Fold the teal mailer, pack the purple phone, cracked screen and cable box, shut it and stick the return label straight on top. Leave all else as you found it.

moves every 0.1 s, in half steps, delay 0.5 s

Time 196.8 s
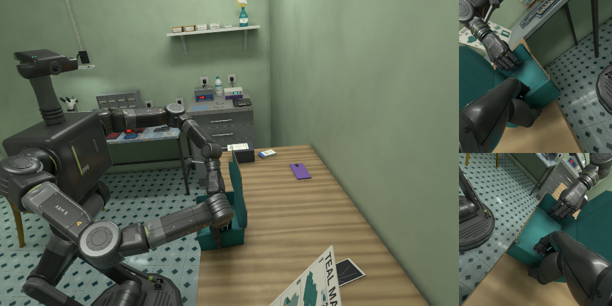C526 R477671418501600493487507599024t516528623i521566624m504567624r488565621l472567609e414620367 L470672472501600499494501600002t516459621i518441624m504441623r488441620l472443609e426598554

R503498497503498500500t500501500i501500500m500501500l500503500
R504498496506498500500t500497500i500505500m500505500r500506500l500509500
R504496496507498501500t500500501i500503500m500502500r500504500l500507500
Rt500499500i500502500m500501500l500505500
R503496497504498501500t500502500l500499500
R503496497504498501500t500505499i500498500r500495500l500496500
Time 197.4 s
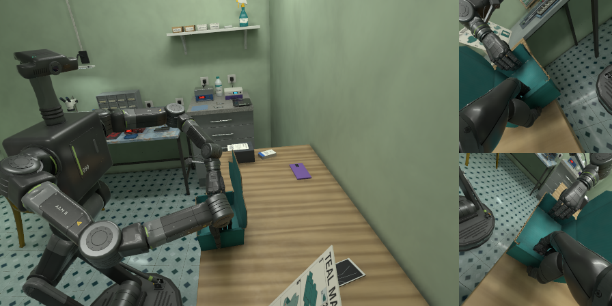C526 R477671418501600493487507599022t515527624i521564625m504564625r488563621l473561609e414620367 L470672472501600499494501600002t516459621i518441624m504441623r488441620l472443609e426598553

R503498494504498501500t501512497i500494499m500497499l500495500
R503498494503498500500t502521493i499489497m500494498l500497500
Rt503532486i499483494m500491497r500495498
R501498499500496500500t504535482i499481492m501491496r501494498
R500498500
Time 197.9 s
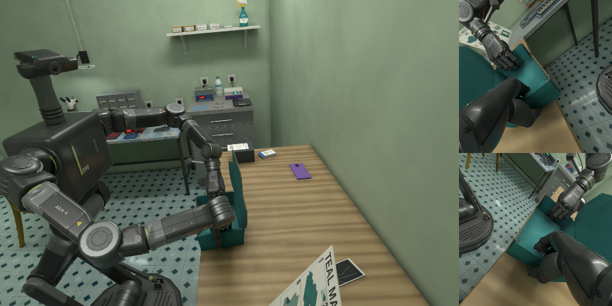C526 R478670417500600498485502599027t515526625i521568626m504568625r487568621l473569609e414620367 L470672472501600499494501600002t516459621i518441624m504441623r488441620l472443609e426598553

R500498503500494500500t504529485i500484494m500494498l500498500
R500498503500494500500i500483493
Rt504529485i499482493m500492498l500497500
R499500504t504530484i498480492m501491497r500497499l500497500
R499500504500498500500i499480492
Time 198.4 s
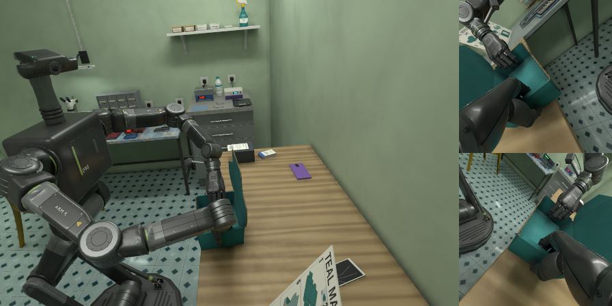C526 R478670415500600499484501599004t516541621i520559623m504560623r488560620l473564609e414619367 L470672472501600499494501600003t516459621i518441624m504441623r488441620l472443609e426598554

hold
hold
hold
R500506503
R500512503
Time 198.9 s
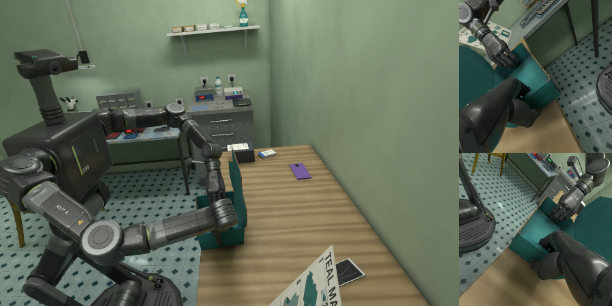C526 R478670415500600499481501598003t516542622i519560624m504560624r488560620l473561609e415619368 L470672472501600499494501600002t516459621i518441624m504441623r488441620l472443609e426598554

R499518504
R499522504
R499522501
R499522501t504532481i498482492
hold
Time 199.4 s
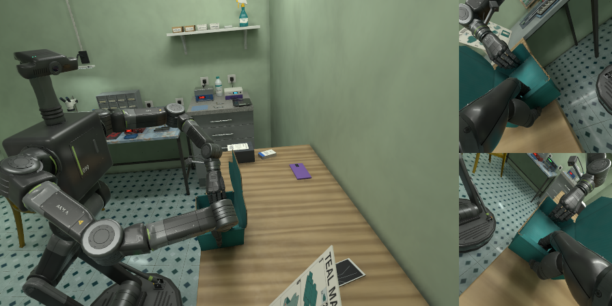C526 R479670415500600500480500598003t517541622i522559624m505559624r488559620l473560609e415619368 L470672472501600499494501600002t516459621i518441624m504441623r488441620l472443609e426598554

hold
R500512503 L499512501
R500502503e500494497 L499502501
R500492503 L499494501
R500484503 L499486501
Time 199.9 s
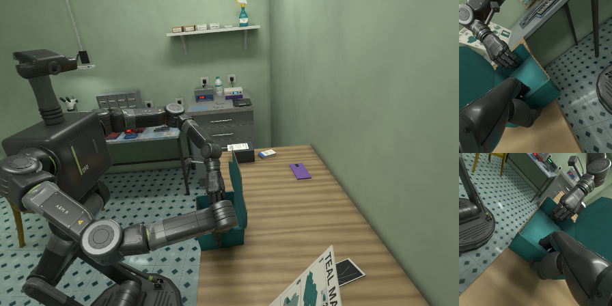C526 R479671415501600500480500598003t516541622i520559624m505559623r488559620l473560609e415620369 L470672472501600499494501600002t516459621i518441624m504441624r488441620l472443609e426598553

R497484503 L497486500
hold
hold
L499496499
hold
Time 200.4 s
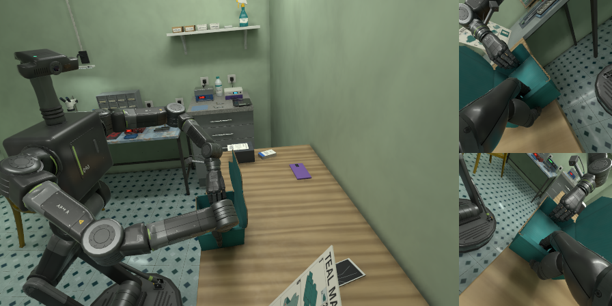C526 R479670415500600500479500598003t516542622i518560624m505560624r488559620l473560609e415619368 L470672472500600500494500600003t516459621i518441625m504441624r488441620l472443609e426597554

B503501500
B511506501
B521512503
B532518504
B541523505
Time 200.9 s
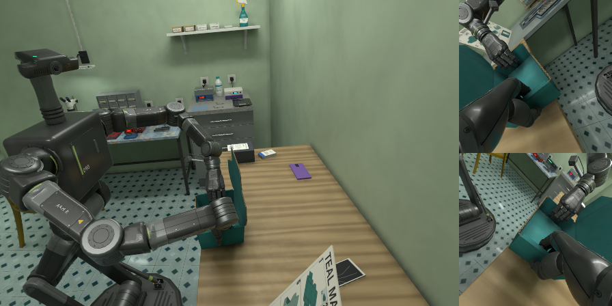C526 R479669415500600500480500598003t516542622i518560624m505559624r488559620l473560609e415618368 L470670473500600500494500600003t516459621i518441625m504441624r488441620l472443609e426596554

B548526505
B551528505
B552529506
B549528506
B544525505
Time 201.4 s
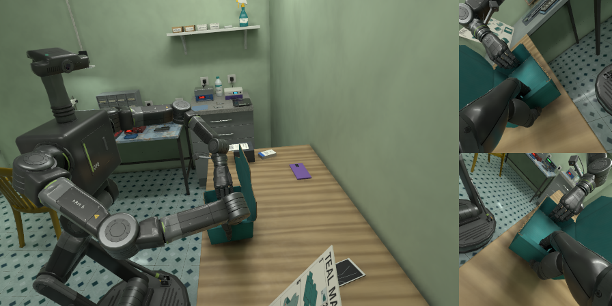C526 R490668421501600500479500598003t516542622i518560624m505559624r488559620l473560609e425618373 L481670479501600500493500600003t516459621i518441625m504441624r488441620l472443609e434596559

B538521504
B530516503
B519510502
B507504501
hold
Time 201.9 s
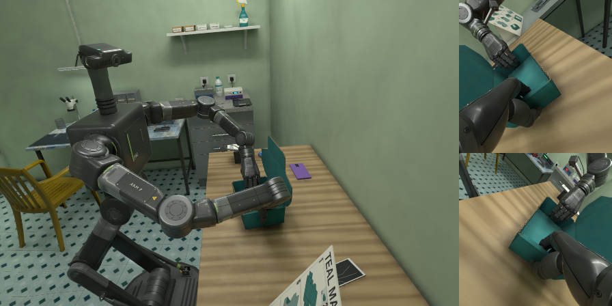C526 R520669439500600499477501597003t516541622i518560624m505559624r488559620l473560609e454618388 L510670496500600500491500600003t516459621i518441625m504441624r488441620l472443609e460596574

hold
L499498499
hold
hold
hold
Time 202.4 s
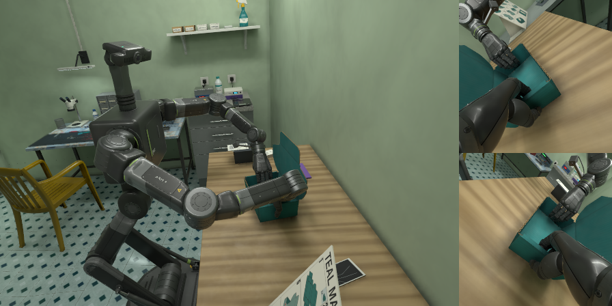C526 R532669446500600499476501597003t516541622i518560624m505559624r488559620l473560609e469618395 L521670503500600500490500599003t516459621i518441625m504441624r488441620l472443609e473596583

hold
hold
R487498499500504500500 L496498499500504500500
R479500496500508500500 L493500499500508500500
R469502495500510500500 L491502497500510500500
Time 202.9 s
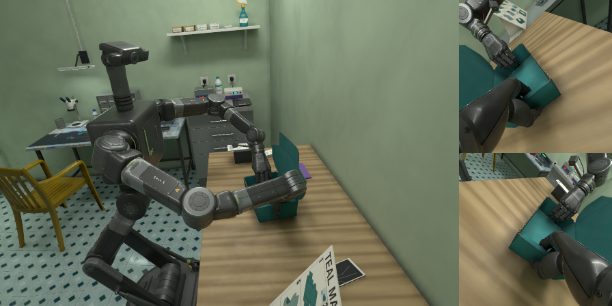C526 R531669446500600500476500597003t516541622i518560624m505559624r488559620l473560609e469618396 L521670503500600500490500599003t516459621i518441625m504441624r488441620l472443609e473596582

R466502495500512500500 L489500497500512500500
R466502495500514500500 L489500497500512500500
R469502495500512500500 L489500497500510500500
R475506498500508500500 L493506499500508500500
R484510499500506500500 L496512499
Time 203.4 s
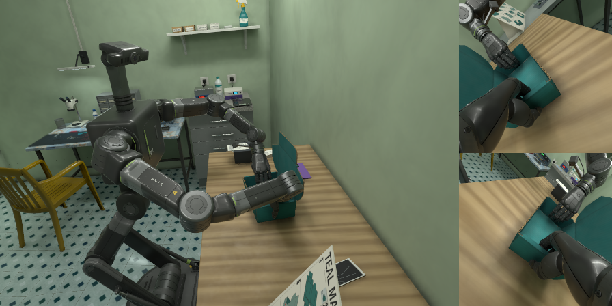C526 R529669445500600500479500598003t516542622i518560624m505559624r488559620l473560609e468619393 L520671502500600500493500600003t516459621i518441625m504441624r488441620l472443609e473597582

R492514500 L497516500
R494518500 L497518500
L497520500
R497518500
hold
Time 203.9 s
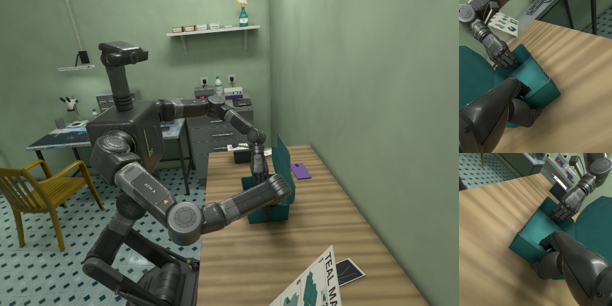C526 R522670444500600500488500599003t516542622i518560624m505559624r488559620l473560609e461622385 L518672502500600499502501600003t516459621i518441625m504441624r488441620l472443609e473599581

hold
Rt504524488i501486495m500494498 L497516500t503476488i502516494m500506498
R497516500t501509497i501495499m500498499r500499500 L497512500t501491497i501505498m500502499r500501500
R497514500t500499500i500501500m500501500r500501500l500501500 L497508500t500501500i499500500m500499500r500499500l500499500
R496512499t500499500i499501500m500501500r500502500l500502500 L497504500t500501500i499499500r500498500l500498500
Rt500499500i499502500m500502500r500502500l500503500 Lt500501500i499498500m500498500r500497500l500497500
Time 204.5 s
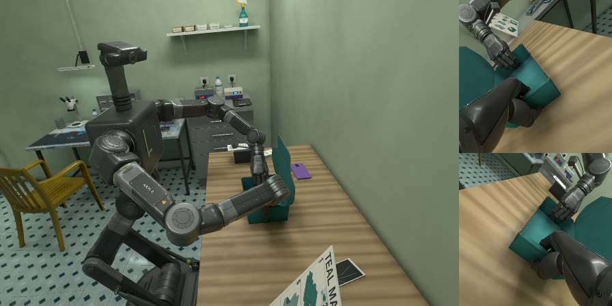C526 R521671444501600500489500599003t515542622i518560624m505559624r488559620l473560609e460623384 L518672502501600499502501600003t516459621i518441624m504441624r488441620l472443609e473600581

Rt500499500i500502500m500502500r500503500l500503500 Lt500501500i500498500m500497500r500497500l500497500
Rt500498500i500502500m500502500r500501500 L496498501501500499500t500502500i499497500m500497500l500497500
Rm500502500r500501500 Lt500502499
Lt500503500i500499500m500501500l500498500
Rt500498500m500499500l500502500 Lt499505501i502500500m500500501r500498501l500495500
R499498501t500494501i501501500m500499501r500502501l500504500 Lt499506502m500499501l500495500
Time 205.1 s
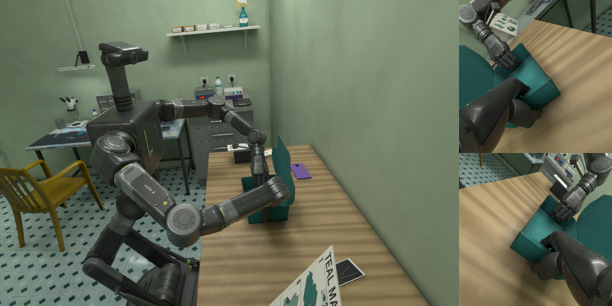C526 R521672444500600500489500599008t515539622i518562624m504561624r488561620l473562609e460623384 L518673502500600499502501600007t516462622i518439625m504440624r488440620l472441609e473600581

Rt500493502i501500501m500500501 Lt499505502i503499501r499498501
Ri502500501m500501501
R497496503t500497501r500501500 L497498500t500502501
L494498500m500499501r500499500
Rt500499500i501500500m500501500
